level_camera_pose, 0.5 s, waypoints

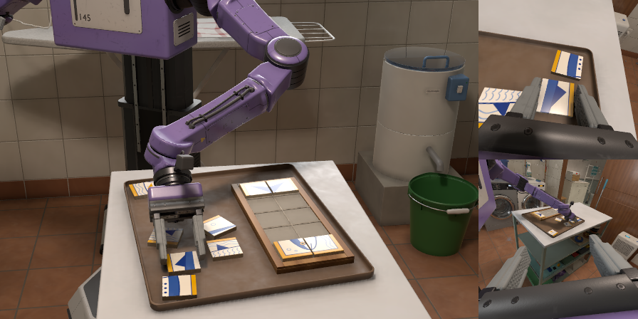R -585 338 1476, 80 23 -56, -47 -34 -81, 94. L -93 616 941, 17 59 -79, -98 0 -21, 54. Camera 643, 0 42 91, 100 -1 0
R354585619580523444453466419094 L477654485517559421402500479054

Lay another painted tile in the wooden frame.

R354585619580523444452466419094 L489645495518559422402500478044
